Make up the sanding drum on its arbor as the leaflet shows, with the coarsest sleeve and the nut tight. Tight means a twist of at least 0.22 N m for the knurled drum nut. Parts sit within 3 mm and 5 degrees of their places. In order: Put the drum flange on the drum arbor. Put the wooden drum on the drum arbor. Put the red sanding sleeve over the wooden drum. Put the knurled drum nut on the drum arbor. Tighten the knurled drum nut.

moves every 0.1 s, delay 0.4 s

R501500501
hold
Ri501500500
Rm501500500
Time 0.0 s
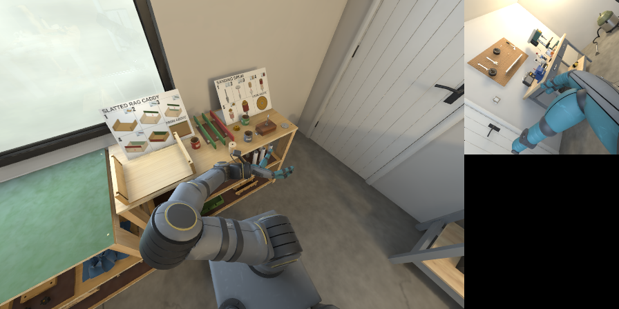C550 R543612337578483560562510422080t513490603i520589604m505590605e472576269

Ri502500500m502500500
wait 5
B501498500
B505492500
B510484500
B516475500
B521468500
B525461500
B528455500
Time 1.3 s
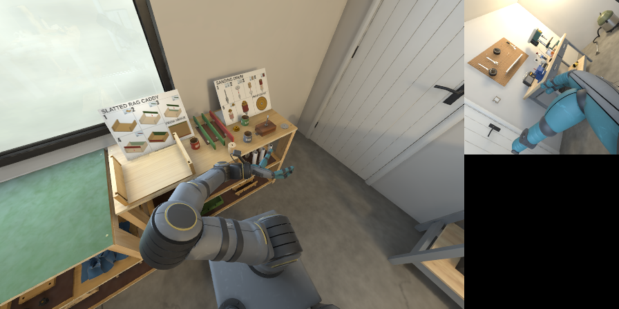C550 R544612338578483561562510422080t513490603i520589604m505590605e473576269

B531450500
B534446500
B537442500
B538440500
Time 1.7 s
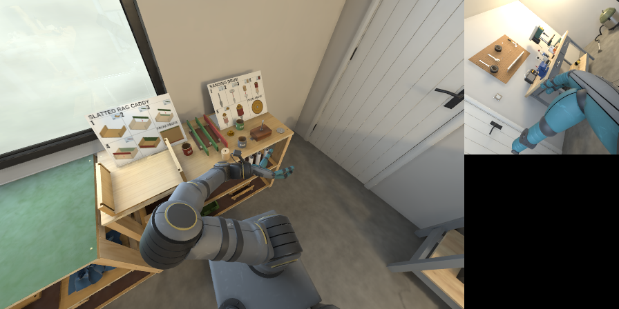C549 R546610340579483559561510421080t513490603i520589604m505590605e473575270

B538440500
B537441500
B537442500
B535444500
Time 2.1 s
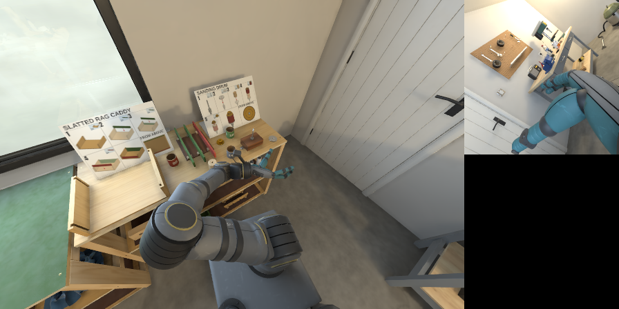C549 R545610341578483560562510422080t513490603i520589604m505590605e473574269

B532448500
B529454499
B526460499
B521467500
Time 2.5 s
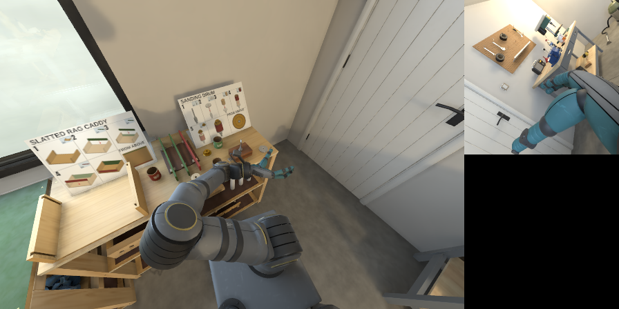C550 R544610337578483561563510423080t513490603i520589604m505590605e474574268

B516474500
B511482500
B506490500
hold
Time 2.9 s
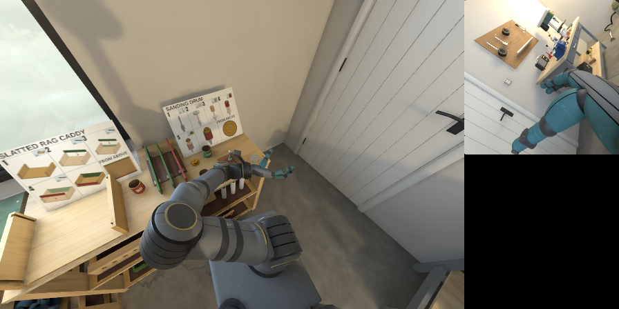C550 R545613334578483560562510422080t513490603i520589604m505590605e474577265

hold
hold
hold
hold
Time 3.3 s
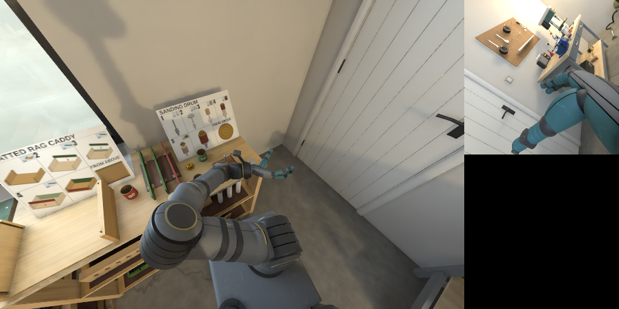C550 R545610341578483560562510422080t513490603i520589604m505590605e474574272

R500499502
R499497505499498501500
R496492511497494502500
R492485520495490504500
R488478528492485505500
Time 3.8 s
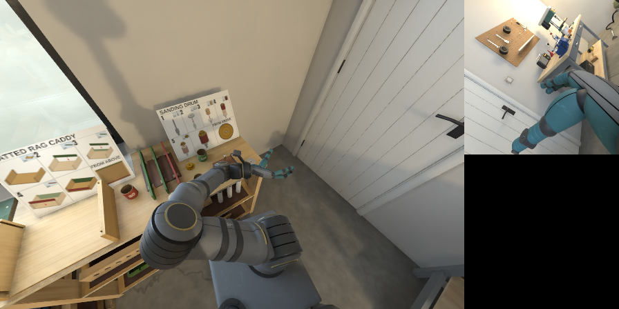C550 R545610341578483560562510422080t513490603i520589604m505590605e475574272

R484470537489480505500
R481463542486475504500
R480458547484472503500
R481455549481469501500
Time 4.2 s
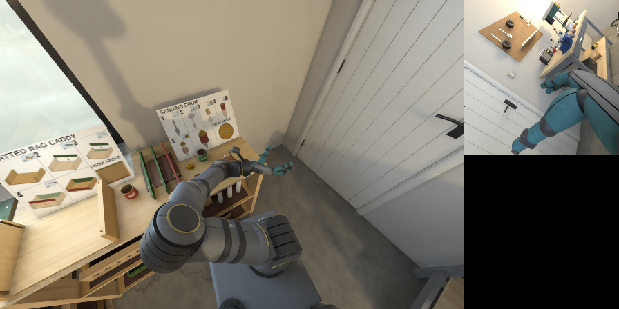C550 R543607345574487566567509426080t513490603i520589604m505590605e476571271

R483456551478467497500e552466488
R486460553474465493500e559465496
R490470556472464488500e563467506
R493483559471462484500e563471517
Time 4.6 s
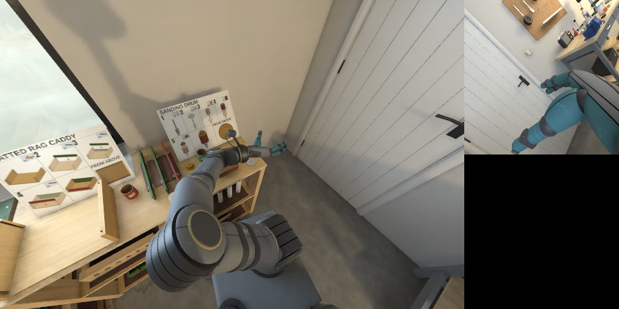C550 R536596359555502584583503445080t513490603i520589604m505590605e485562266

R492499563471459482500e560477527
R490516565471456482500e555483535
R488534562470455481500e548489542
R487552554469454478500e539495547
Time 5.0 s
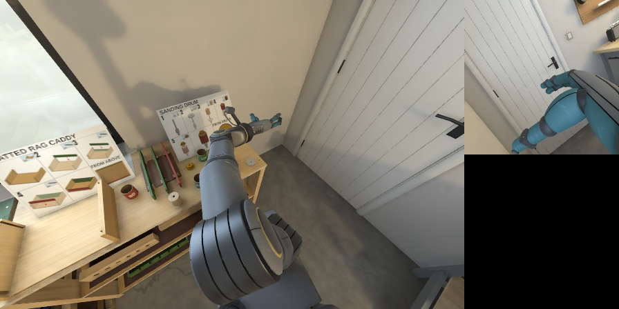C550 R531584376522525594597486481080t513490603i520589604m505590605e502551263

R488569542468455476500
R491581528468456474500e522505551
R495589514467458473500e514508549
R500591502467460472500e506511547
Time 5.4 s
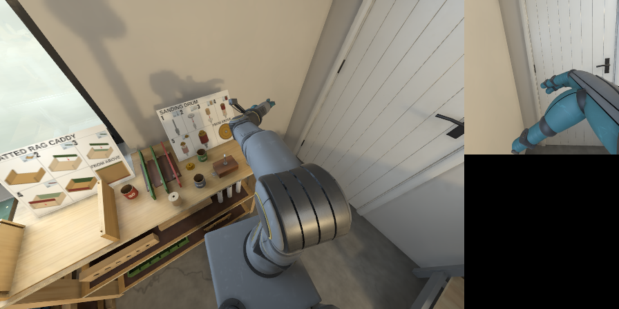C550 R527588393492550586592471525080t513490603i520589604m505590605e520545273

R506587491468463472500e500512543
R511578484470467474500
R515566480474472477500
R516553480478477481500
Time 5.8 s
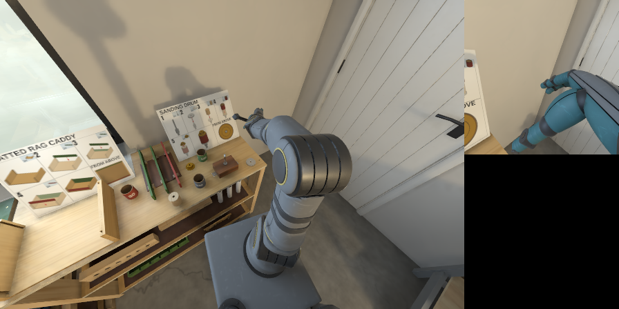C550 R523616403475583550554469578080t513490603i520589604m505590605e529546289

R515540482483483485500
R511526487488489490500
R507514492493494494500
hold
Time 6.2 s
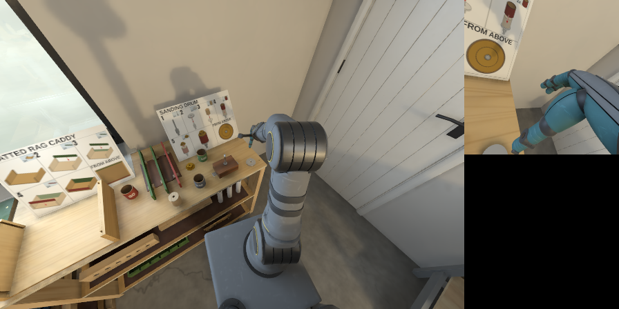C550 R526641397490598514516487598080t513490603i520589604m505590605e528549302

R502502499
hold
hold
hold
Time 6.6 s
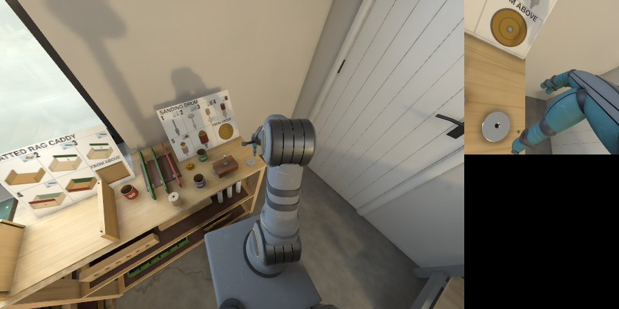C550 R530649393499600501503499600080t513490603i520589604m505590605e527552306

R499508500t500504501i500493501m500496500
R498519499m500495500
R496536498t500505501i500493501m500495500
R495549497t500506500m500495500
R494555496500500501500t500505500i500498500m500495500
R494553496t500504501i500498500m500498500
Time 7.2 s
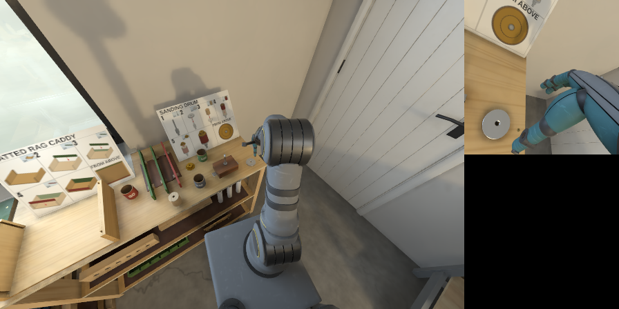C550 R530649392500600500502500600080t513490603i520589604m505589605e527552307

R495542498501500501500t500516501i500491500m500492500
R496531499t500501500i500500499m500499500
R498518500t500497499i500503500
Ri500505500
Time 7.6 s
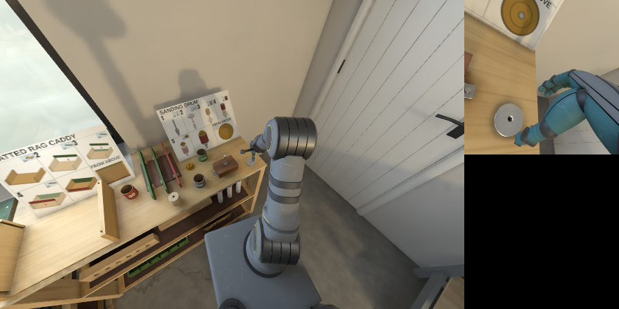C550 R529663391501600500502500600070t513498604i520580606m505582605e532556314

R500503500m500501500
hold
hold
R500500500
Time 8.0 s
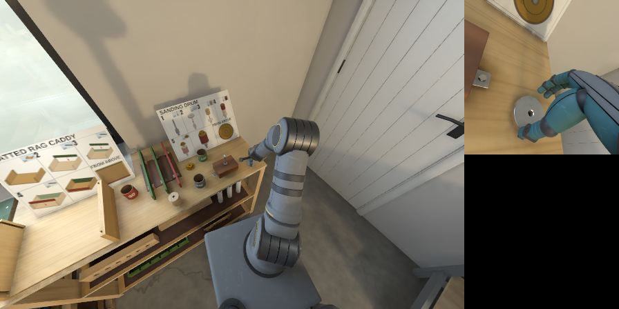C550 R527675391500600500502500600063t513503605i520578605m505579605e538563321

R500502500
R500505500
R501506500
R501507500
R501507500
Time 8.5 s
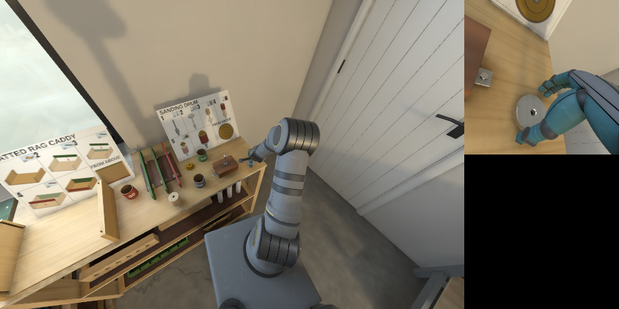C550 R527675391500600501502499600068t513499604i520580606m505580605e538563322

R500507500
R500499500
hold
hold
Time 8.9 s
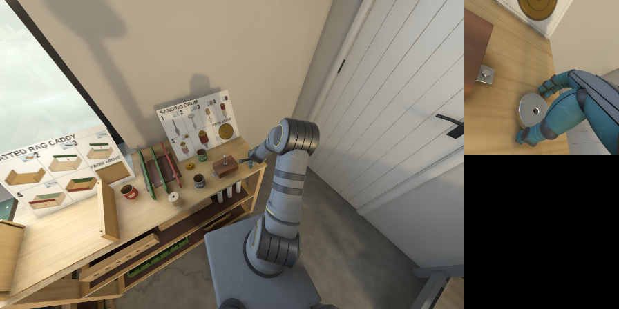C550 R527677391500600501502499600068t513499604i520580606m505580605e539564323

hold
hold
hold
R500501501
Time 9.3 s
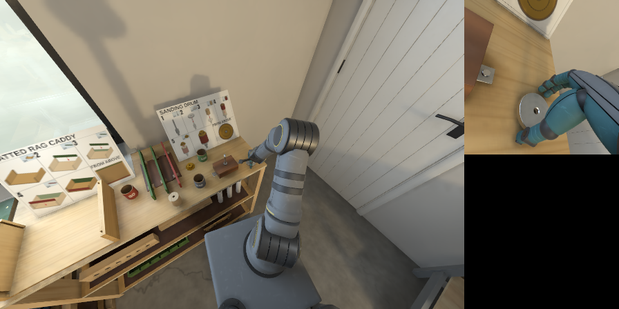C550 R527677391500600501502499600068t513499604i520580606m505580605e539565323

R500502500
R500504500
R501506500
R500500500500500500500
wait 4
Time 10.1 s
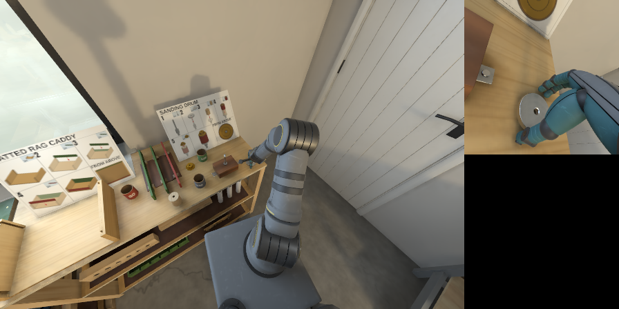C550 R527677391500600501502499600068t513499604i520580606m505579605e539565323

hold
R500501500t500502500i500499500m500498500
R500502500499500500500t500506500i500496500m500495500
hold
Rt500506500i500496500m500495500
Rt500506500i500496500m500495500
Rt500506500i500496500m500495500
Rt500506500i500496500m500495500
